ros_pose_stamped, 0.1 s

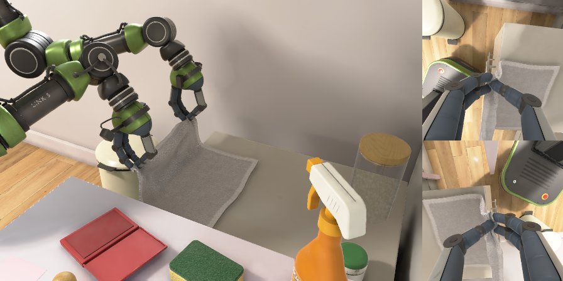R 293 -247 106, 0 0 -100, -48 88 0, 0, tips 0 -6 141, 12 9 145, -12 8 144. L 502 -131 106, 1 -1 -100, 48 -88 2, 0, tips 0 5 141, 12 -8 144, -12 -8 144. Camera 21 -938 639, 47 69 -55, 82 -57 0
right_pose: {position: {x: 0.2930, y: -0.2465, z: 0.1060}, orientation: {x: 0.250, y: -0.968, z: -0.001, w: 0.001}}
right_gripper: {position: 0.0000}
right_thumb: {thumb_x: 0.0000, thumb_y: -0.0058, thumb_z: 0.1414}
right_index: {index_x: 0.0115, index_y: 0.0091, index_z: 0.1446}
right_middle: {middle_x: -0.0115, middle_y: 0.0078, middle_z: 0.1444}
left_pose: {position: {x: 0.5024, y: -0.1314, z: 0.1059}, orientation: {x: 0.968, y: 0.249, z: 0.002, w: 0.007}}
left_gripper: {position: 0.0000}
left_thumb: {thumb_x: 0.0000, thumb_y: 0.0050, thumb_z: 0.1409}
left_index: {index_x: 0.0115, index_y: -0.0084, index_z: 0.1443}
left_middle: {middle_x: -0.0115, middle_y: -0.0084, middle_z: 0.1444}

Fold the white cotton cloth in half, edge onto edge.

right_pose: {position: {x: 0.3193, y: -0.2913, z: 0.0952}, orientation: {x: 0.246, y: -0.969, z: -0.001, w: 0.001}}
right_thumb: {thumb_x: 0.0000, thumb_y: 0.0172, thumb_z: 0.1264}
right_index: {index_x: 0.0115, index_y: -0.0117, index_z: 0.1336}
right_middle: {middle_x: -0.0115, middle_y: -0.0120, middle_z: 0.1342}
left_pose: {position: {x: 0.5288, y: -0.1765, z: 0.0960}, orientation: {x: 0.968, y: 0.249, z: 0.006, w: 0.026}}
left_thumb: {thumb_x: 0.0000, thumb_y: -0.0163, thumb_z: 0.1273}
left_index: {index_x: 0.0115, index_y: 0.0116, index_z: 0.1336}
left_middle: {middle_x: -0.0115, middle_y: 0.0119, middle_z: 0.1333}
